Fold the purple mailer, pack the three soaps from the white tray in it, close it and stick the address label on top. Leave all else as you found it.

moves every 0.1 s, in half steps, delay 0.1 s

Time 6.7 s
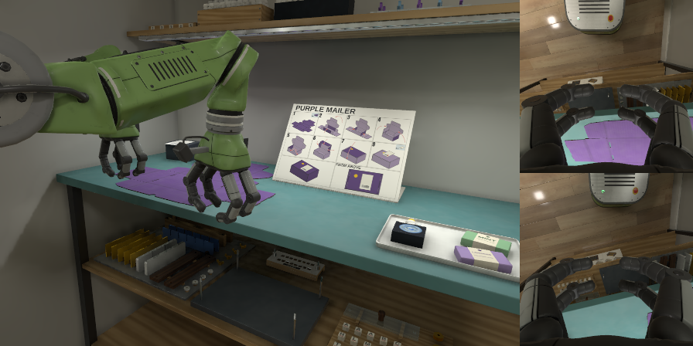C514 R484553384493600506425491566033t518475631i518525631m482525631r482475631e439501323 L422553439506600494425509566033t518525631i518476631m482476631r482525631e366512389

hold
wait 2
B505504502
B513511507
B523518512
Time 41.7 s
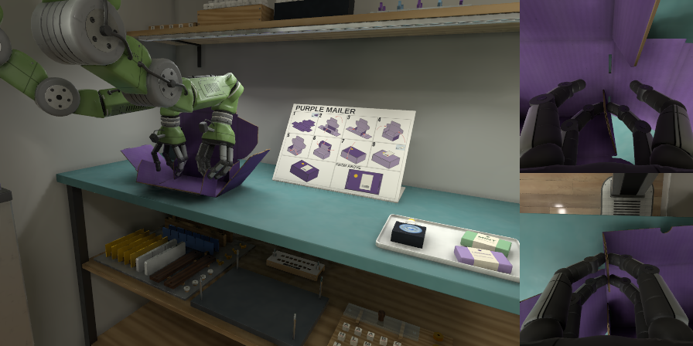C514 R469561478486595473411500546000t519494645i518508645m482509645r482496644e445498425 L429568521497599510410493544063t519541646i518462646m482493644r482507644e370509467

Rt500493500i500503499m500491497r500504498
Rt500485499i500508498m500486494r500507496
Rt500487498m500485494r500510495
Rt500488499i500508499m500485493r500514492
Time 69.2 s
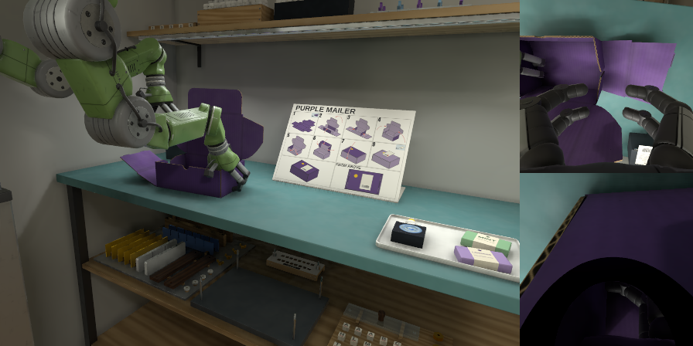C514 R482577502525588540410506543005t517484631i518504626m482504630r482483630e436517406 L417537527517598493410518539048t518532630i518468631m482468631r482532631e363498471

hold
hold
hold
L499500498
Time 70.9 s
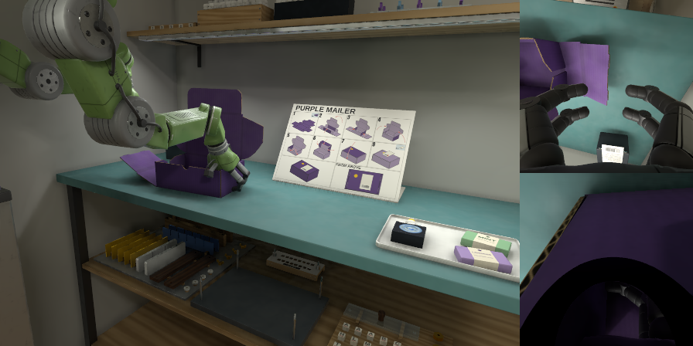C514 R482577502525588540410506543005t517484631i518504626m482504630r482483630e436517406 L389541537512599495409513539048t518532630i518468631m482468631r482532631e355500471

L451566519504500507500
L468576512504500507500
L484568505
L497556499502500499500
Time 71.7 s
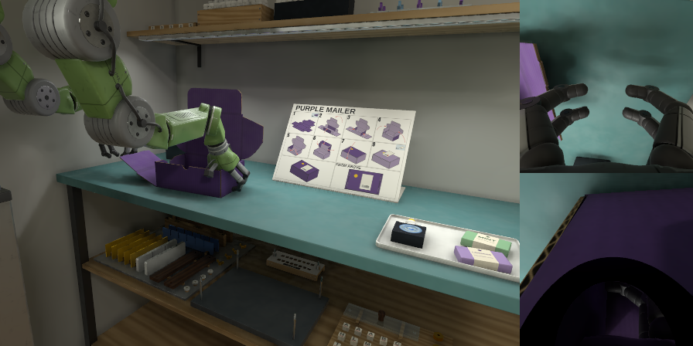C514 R482577502525588540410506543005t517484631i518504626m482504630r482483630e436517406 L377566541510599495409511539048t518532630i518468631m482468631r482532631e352510470

L545492479489498472500
L549496477490500474500
L547498478491500475500
L545500479491500475500i500499500
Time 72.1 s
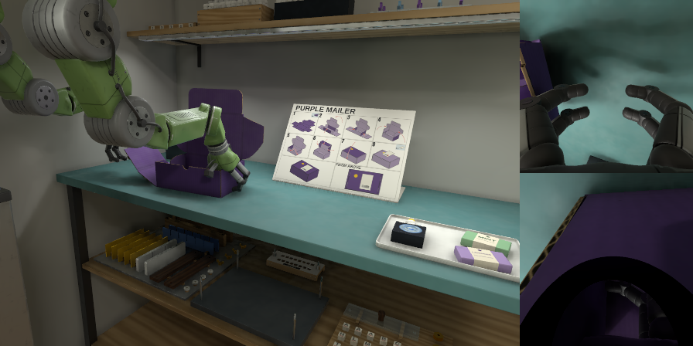C514 R482577502525588540410506543005t517483631i518504626m482504630r482483630e436517406 L387566537529595487413532537047t518532630i518469631m482468631r482532631e352510470

L544502480488500475500
L544506480488500475500
L544510480491500475500
L542512481491500475500
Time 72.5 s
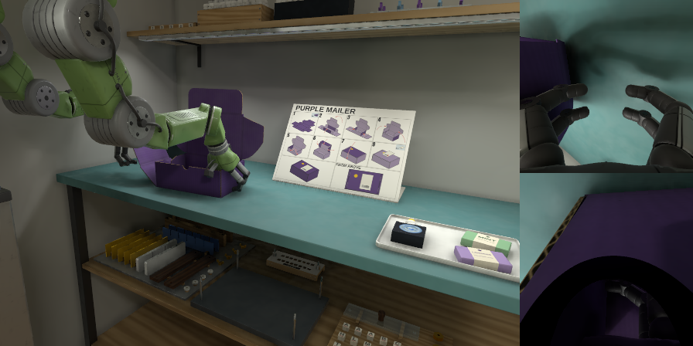C514 R482577502525588540410506542005t517483631i518504626m482504630r482483630e436517406 L397566533546586480420551533048t518532630i518468631m482468631r482532631e352510470

L535506485490500474500
L527504487489500472500
L524502489489500472500
L523500487490500474500
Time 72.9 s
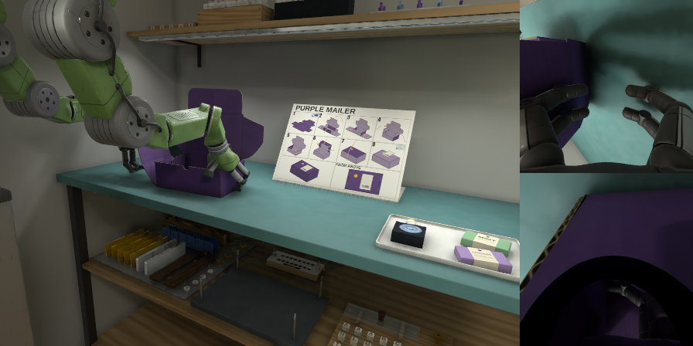C514 R482577502525588540410506542005t517483631i518504626m482504630r482483630e436517406 L406568529564572472434570528048t518532630i518468631m482468631r482532631e352512472

L532496484492500477500
L542494481493498483500
Rt502521486i499479484m499474477r499527481 L544492480496498489500
L539488480499500494500
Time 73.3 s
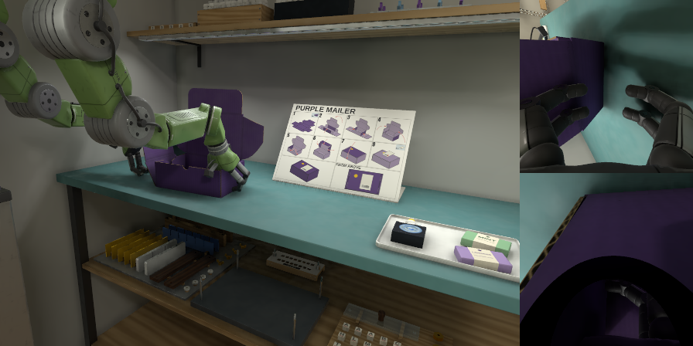C514 R482577502524588540410506542005t517483631i518504626m482504630r482483630e436517406 L413567526574560468445580523048t518532630i518468631m482468631r482532631e352512472

L532476484
L527466487
Rt498520487i499479484m499474477r499527481 L530464485501500502500
L537470481502500508500
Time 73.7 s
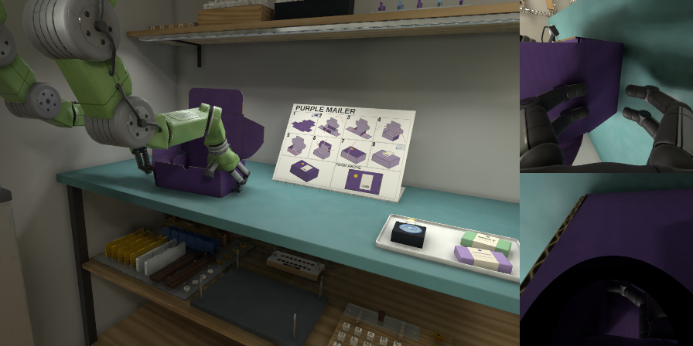C514 R482577502524588540410506542004t521484630i518504626m482504630r482483630e436517406 L421562523575558468447582523048t518532630i518468630m482468631r482532631e353512470

L546478480506500515500
L550488478510500522500
L537496481518500524500i500499501
L523504487527500523500i500499502m500497502
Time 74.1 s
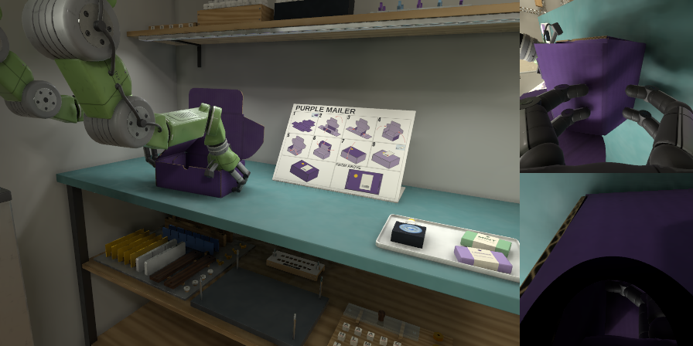C514 R482577502525588540410506542004t520484631i518504626m482504630r482483630e436517406 L430558519569567471438574526047t518532630i518469630m482470629r482532631e355511467

L511510491529498522500
L506512494529496522500i500498502m500499500
L502514496531496522500i500498502
L503512498528496521500m500501500
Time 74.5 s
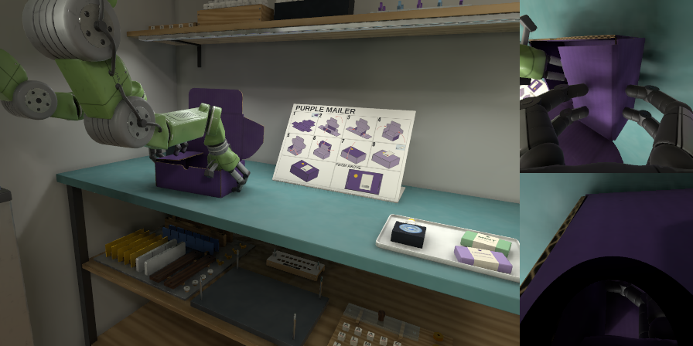C514 R482577502525588540410506542004t520484631i518504626m482504630r482483630e436517406 L433559518556582487427556538047t518532630i518469630m482467631r482532631e356511462

L502508499518496515500m500501500
L500504500507498505500
hold
hold
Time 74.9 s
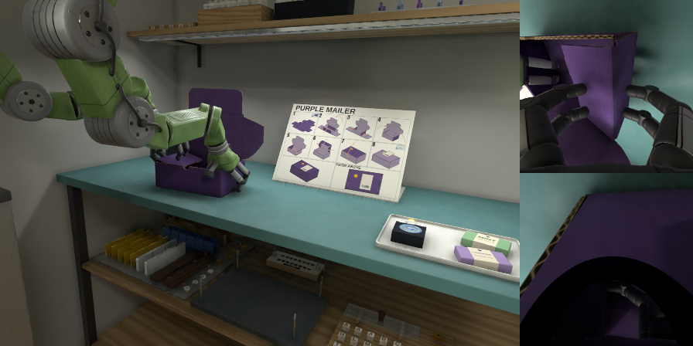C514 R482577502525588540410506542004t520484631i518504627m482504630r482483630e436517406 L433561518548588500421543543049t518532630i518467631m482468631r482532631e355512459

L499502498503500501500r500499500
L502508499512498509500t500495500m500506500r500494500
L504516500524494518500t500489500i500501500m500511500r500489500
L503520501528492521500t500498500i500507498m500505498r500495498
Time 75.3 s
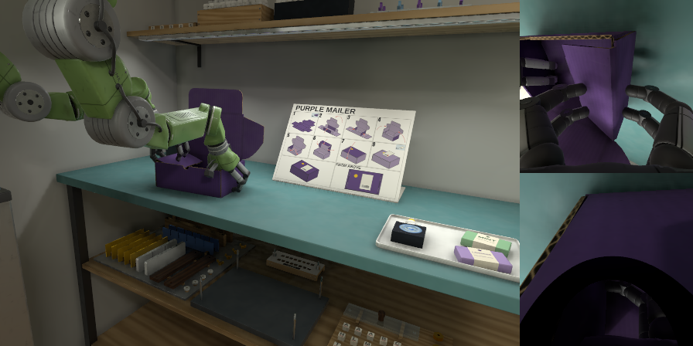C514 R482577502525588540410506542004t520484631i518504627m482504630r482483630e436517406 L433562519545589503419539544049t518531630i518467631m482469631r482530631e355512458

L498522501528490516500t500501500
L498526504527490515500i500507499
L494526506526492513500t500497499i500508498m500503499r500496499
L495522503524494509500i500507499
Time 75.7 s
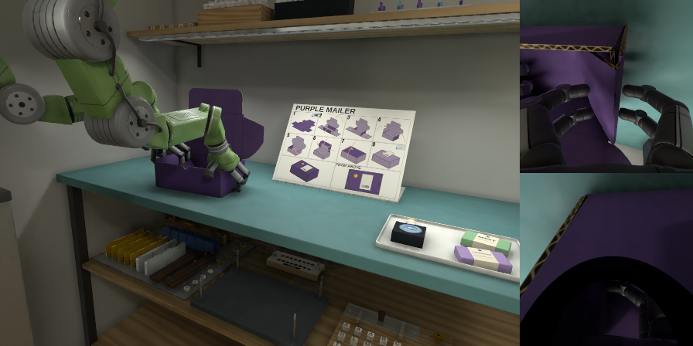C514 R482577502525588540410506542004t520484631i518504627m482504630r482483630e436517406 L433567520532592524412518545041t518528630i518472630m482474629r482526629e354514455

L495520503520494507500t500496499
L495518503515494505500t500497499i500505499m500504499r500496499
L495518503510496506500t500496499i500506499m500505499r500495499
L493522504506496506500t500496499i500507498m500505499r500495499
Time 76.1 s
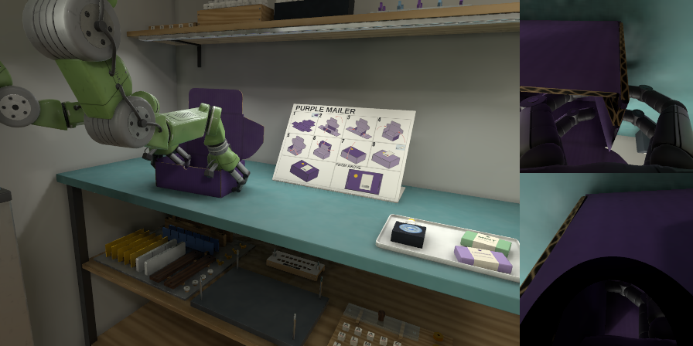C514 R482577502525588540410506542004t520484631i518504627m482504630r482483630e436517406 L432571521525589539410507542032t518524629i518476629m482478629r482521628e353515453

L489526504504496507500t500496499i500509498m500505499r500494499
L489526502502498508500t500496500i500510498m500506499r500494499
L489528502501498506500t500495499i500510498m500506498r500494498
L489534502t500502502i500499503m500495503r500506503
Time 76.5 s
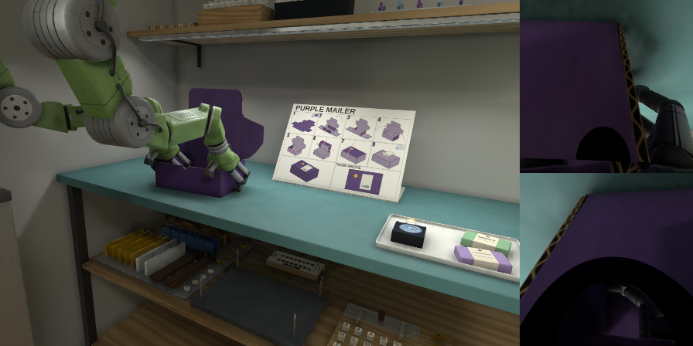C514 R482577502525588540410506542004t520484631i518504627m482504630r482483630e436516406 L431574522520588543408501540023t518519628i518480628m482483628r482516627e354515454

R498504501 L488538500m500493504r500507504
R499504503503500501500 L488538500i500495504m500491505r500508505
L489538502i500497502m500497501r500503502
Li500498501
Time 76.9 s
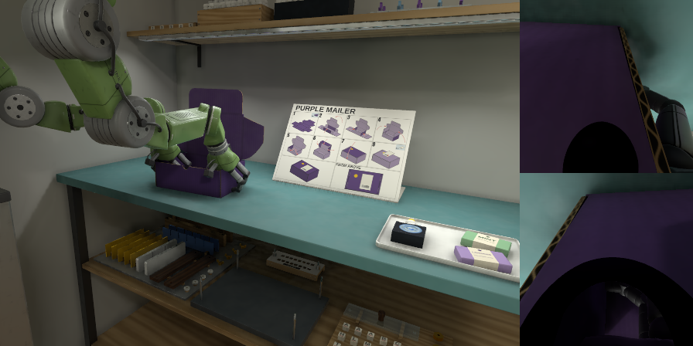C514 R482577501525588540410506543004t520484631i518504627m482504630r482483630e436516407 L431575522517589542408499539026t518521630i518479631m482479631r482521631e356515455

Rt498520486i501478483m501474477r501527481 Lm500501499r500499499
hold
L488524503t500495500i500501500m500504500r500495499
L488506503505502497500i500501500m500505500r500494500
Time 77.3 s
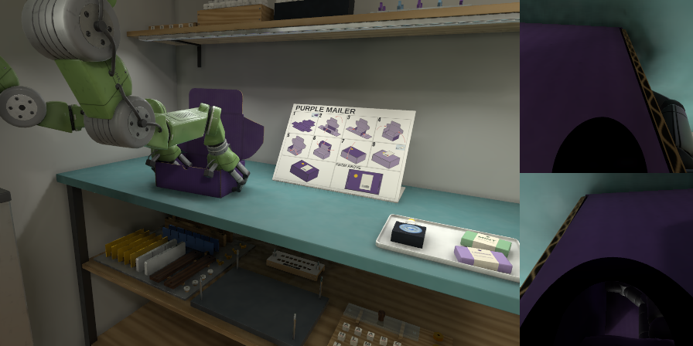C514 R482577501525588540410506543005t517483631i518504626m482504630r482483630e436517406 L431576522516590542408499538028t518521630i518478631m482478631r482522631e357515455

L490492503506500499500i500501499m500505500
L492492502m500502500r500495500
L496494500t500498500m500500499r500495499
Lr500495500
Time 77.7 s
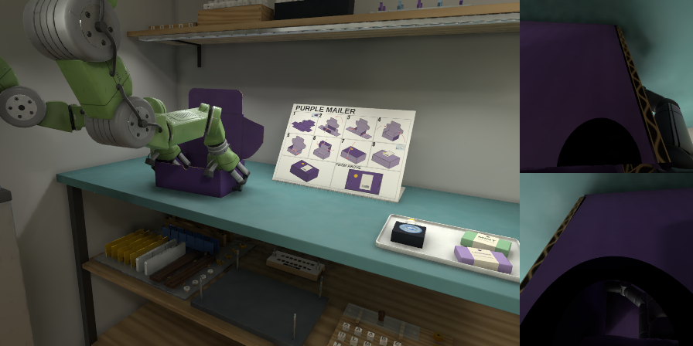C514 R482577502525588540410506543005t516483631i518504626m482504630r482483630e436517406 L430575522514589543407497537023t518516630i518478631m482482631r482516631e356515454

L497500499t500497500r500495500
L497506499t500497500r500500499
L499510498r500501499
Lt500497500
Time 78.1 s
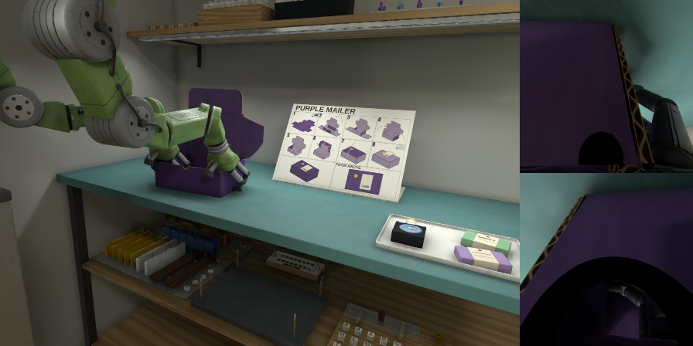C514 R482577502525588540410506543005t516483631i518504626m482504630r482483630e436517406 L430574523516588544407498538019t518513630i518478631m482481630r482513631e355515454

Lt500498498i500508497m500507497r500491496
Lt500491493i500519490m500518490r500480488
Lt500484488i500527482m500526482r500473480
Li500521487m500522486r500473480
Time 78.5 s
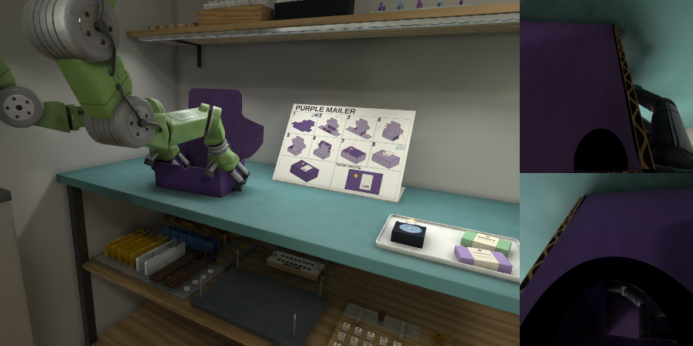C514 R482577502525588540410506543005t516483631i518504626m482504630r482483630e436517406 L430575523516589543407498538012t518512629i518484628m482486628r482511630e355515454

Li500516490m500518489
L501508497m500518490
L501516497
L501524497i500517489m500518489
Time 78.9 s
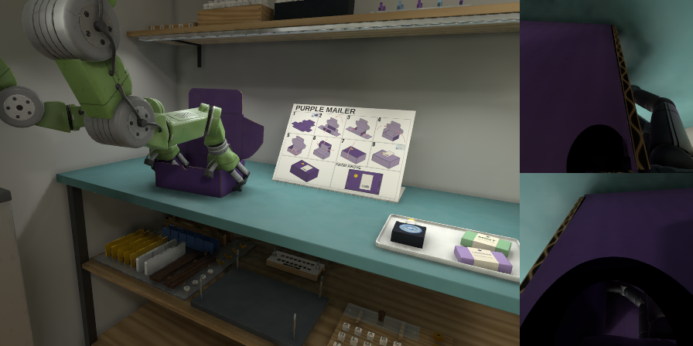C514 R482577502525588540410506543005t516483631i518504626m482504630r482483630e436517406 L430575523515589544407497537005t518510628i518489626m482489627r482510630e356515454

L501532497m500520486r500475480
L501538497
hold
L499538498501502497500
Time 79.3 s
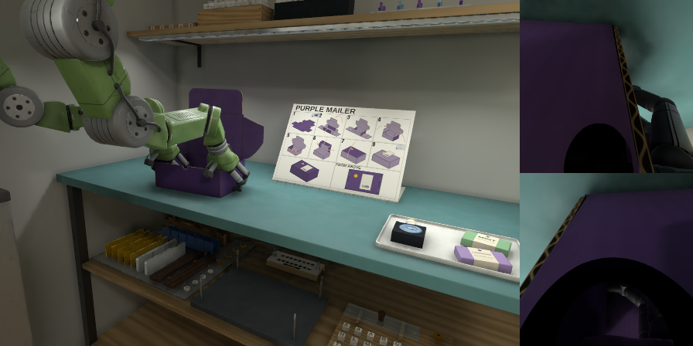C514 R482577501525588540410506543005t516483631i518504626m482504630r482483630e436516407 L430575523515589543407498538005t518510628i518489625m482489627r482510629e356515454

hold
hold
Lt500491494i500512494m500514493r500482489
Lt500498499i500503499m500504499r500495498
Lt500501500i500499500m500500501r500500501
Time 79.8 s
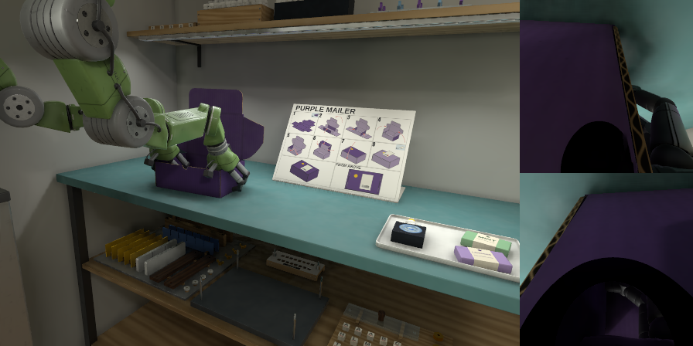C514 R482577501525588540410506543005t516483631i518504626m482504630r482483630e436517407 L430575523516589543408498538005t518510628i518489625m482489626r482510629e356515454

Lt500501500m500498500r500501500
Lt500502500i500497500m500497500r500501500
L497532499t500502500i500497501m500496500r500501500
Lt500502499i500497500r500501499
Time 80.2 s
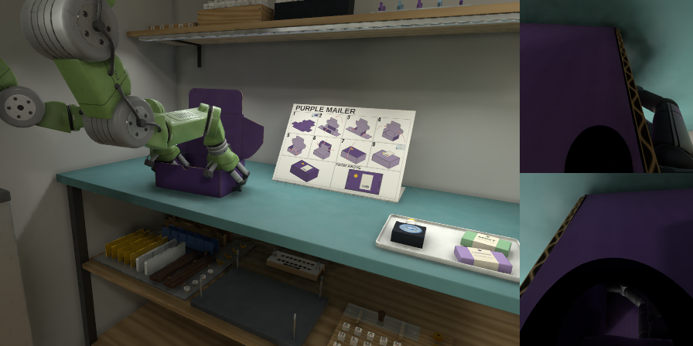C514 R482577501525588540410506543005t516483631i518504626m482504630r482483630e436517406 L430576522516589542408498539009t518513629i518488625m482488627r482513630e356515455

Li500499500m500499500r500501499
Lt500501500i500501500m500501500
Lm500501500
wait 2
Lt500499500
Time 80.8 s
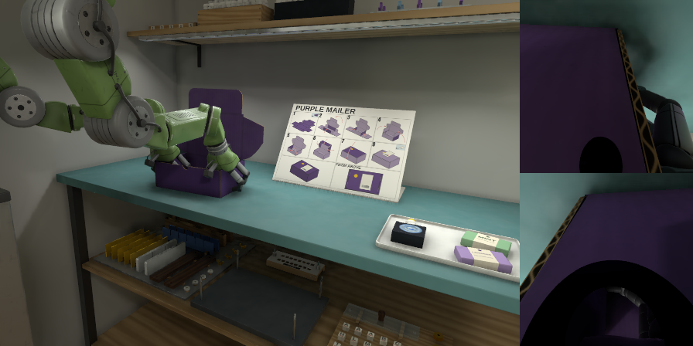C514 R482577501525588540410506543005t516483631i518504626m482504630r482483630e436517406 L431576522516590541408499539012t518515629i518487626m482486627r482515629e356515455

L494532501
Lr500499500
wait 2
R498502501 L496516500504500500500r500498500
R502500499500500500500t503521486i499479484m499474478r499527481 L501504497500500500500
R511500491500502500500 L513500495502502499500
R525500479502504499500 L529500486505504497500r500499499
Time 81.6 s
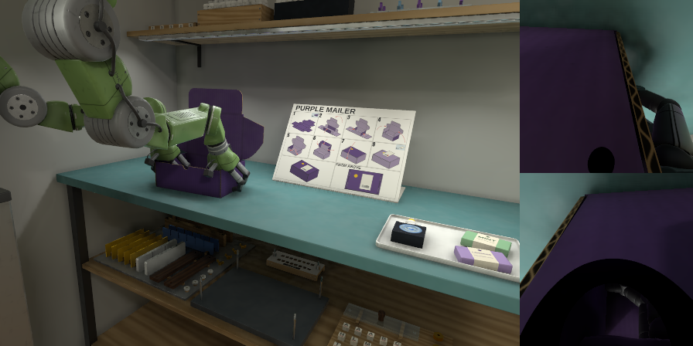C514 R482577501525589539410506544005t518483631i518504627m482504630r482483630e436517406 L431576522515591539408499539012t518515629i518487626m482486627r482514630e357515455

R540500465502506499500 L546502476505506497500
R554500457503508501500 L559502471503508498500
R564500454503510501500t498519488i499480485m499476480r499525482 L569502467502510499500
R565500453500510500500t498516490i499484489m499480484r499521486 L573504467502510499500
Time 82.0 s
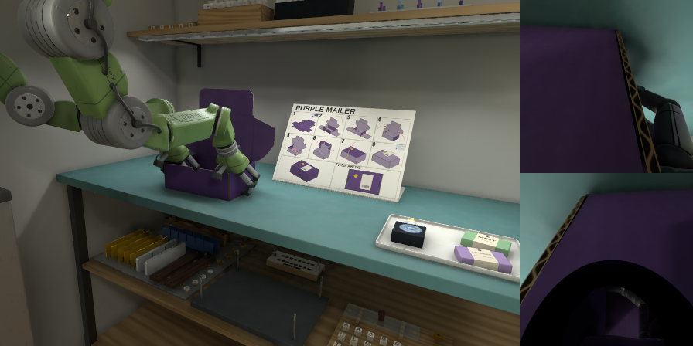C514 R492577494527588538413506548004t521484631i518504627m482504630r482483630e435517404 L441576517518590539410499544012t518515629i518487626m482486627r482514629e361514456

R555500459500508500500t498518489i499482487m499477482r499523484 L564504470502510499500
R544500468502506499500t499520486i499479484m499475479r499526481 L549502477502508499500
R528500477502504499500t499520485i499478482m499474477r499527480 L532502484
R515500487502504499500r499527480 L519502489
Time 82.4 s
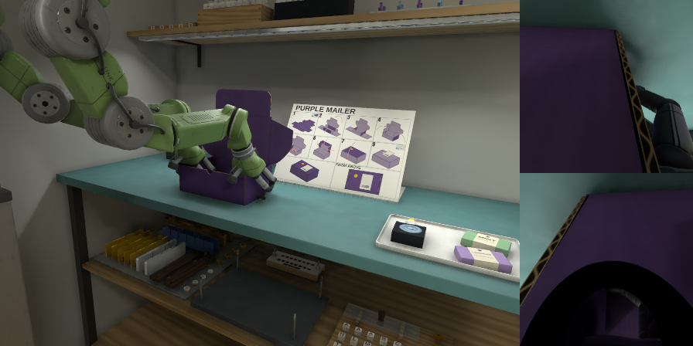C514 R503577485529589536415506553004t520484631i518504627m482504631r482483630e436517403 L454576512520590539413499549012t518515629i518487626m482486627r482514629e370512458

R506500494t499519487i499480485m499476480r499525483 L508504493501502497500
Rt499516489i499483488m499480484r499521486 Lr500499500
Rt500518488i500481486m499477482r499523484
Rt500520486i500479484m500475479r500526482
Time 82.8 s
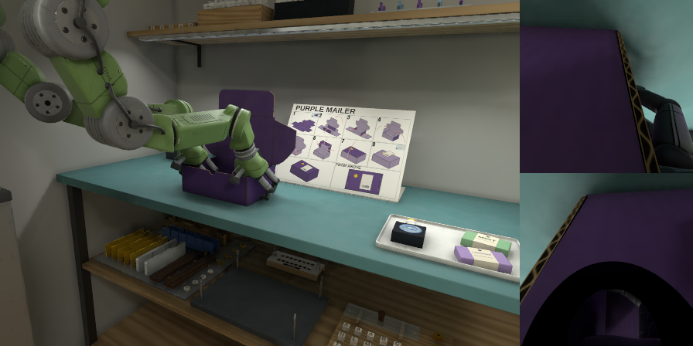C514 R504577484530588536416506554004t518484631i518504627m482504631r482483630e436517403 L456576511521590538413499550012t518515629i518487626m482486627r482514629e372512458

Rt500516489i500483487m500479484r500521486 Lt500502500i500499500m500499500r500501500
Rt499506496i500493496m500492495r500508496 L499502498t500510501i500491503m500491502r500510501
R499498498t499500500i500500501m500500501r500500501 L499500498t500516503i500486504m500487503r500516501
R499492498t500499500i500501500m500501500r500499500 L497496499t500511503m500488503
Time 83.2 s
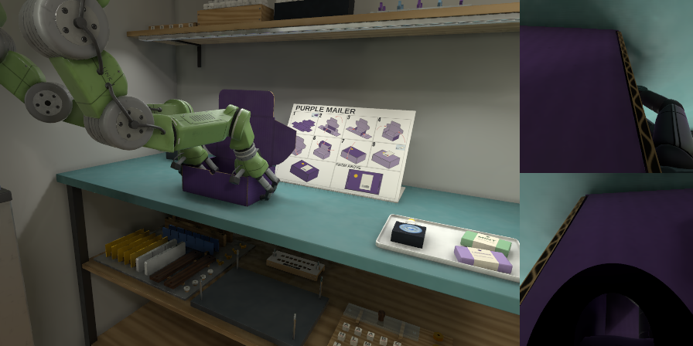C514 R504577484530588536416506554005t518483631i518504627m482504631r482483631e436517403 L456576511521590538413499550021t518521629i518484627m482483628r482519630e372512459

R502484499t500498500i500502500m500502500r500499500 L497488499i500492502m500492502r500507500
R506466494504498502500t500498499i500503499m500503499r500498499 L497472506505500501500i500496501r500501500
R510448490504496507500t500495499i500508501m500507499r500495499 L495454512507500500500t500499500
R503428489497496511500t500491499i500517503m500520499r500490500 L493434504498500501500t500499499
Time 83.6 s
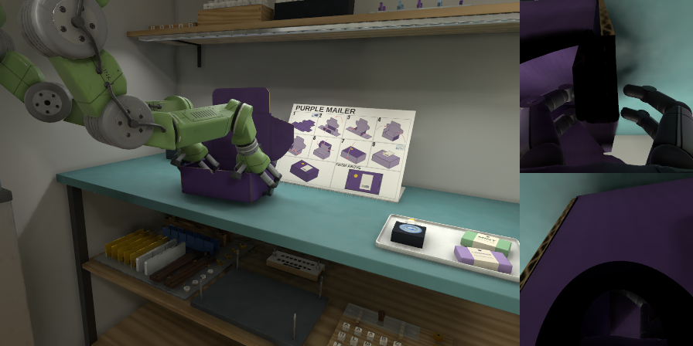C514 R506572484528588537416505553011t518479632i518506627m482507631r482481631e436516403 L456572512521589540413498550040t518529632i518473630m482473630r482529631e371512458

R494416490489496513500t500487499i500519503m500526498r500488500 L492420493487502505500
R495414484486496515500t500491500i500516502r500492500 L486412492478502506500e516480516
R503418477485496518500t500499501m500508500r500497500 L476416495475502505500
R517424465485496522500t500504500m500499501r500501500 L462422501476504502500
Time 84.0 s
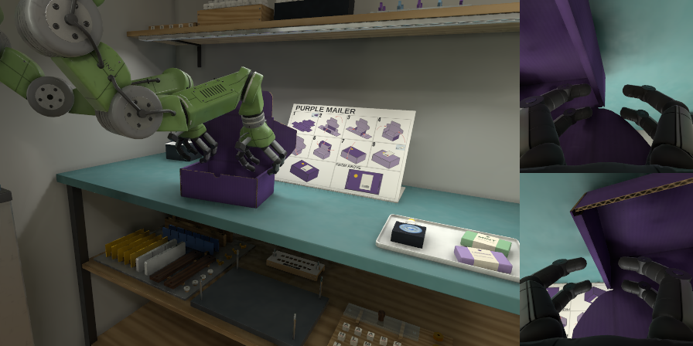C514 R505554480518593532414500551042t518467631i518525630m482531630r482470631e439512406 L453554511519593530414501551040t518528631i518473630m482472630r482528631e372509460

R529430454488496523500t500505499r500502500 L445430504475504501500
R533434449489496525500 L437434506474504499500
R532440452490496522500 L438440505476504498500
R521462467494498513500 L461462504486502499500
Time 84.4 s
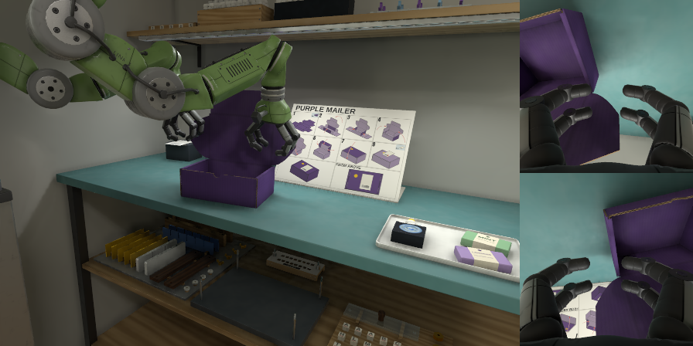C514 R512538470499597523413488548040t519472630i518528630m482528631r482472631e452501413 L441538511521597510416512553040t518528631i518473630m482472630r482528631e368503463

R506486487
L497498499498500501500
R498500501498500501500
hold
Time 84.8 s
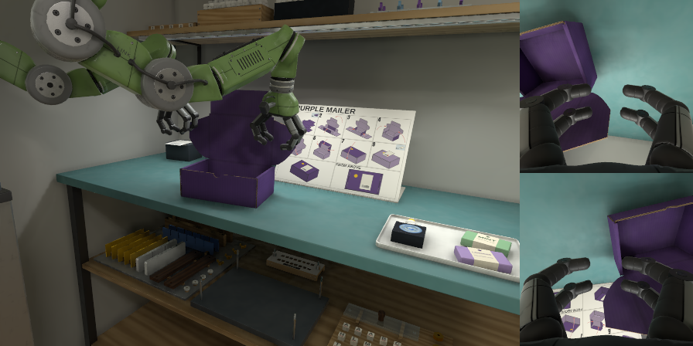C514 R513537468497597522413487548040t519472630i518528630m482528631r482472631e453499413 L439537512521598508416513553040t518528631i518473630m482472630r482528631e368502464

R497498499
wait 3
L497498499
hold
hold
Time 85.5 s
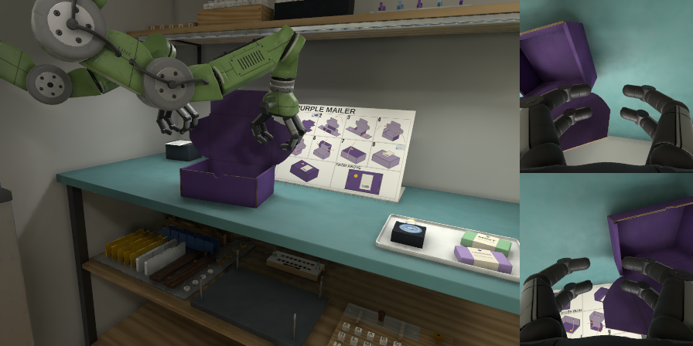C514 R513537468497598522414487548040t519472630i518528630m482528631r482472631e454499414 L439537512520598508416513553040t518528631i518473630m482472630r482528631e368502464

hold
R491518517496492509500 L518520478489492497500
R485538534492482518500 L538540457478484494500
R483548539490478522500 L547550452475480493500
R483550539491480521500 L546552455475482493500
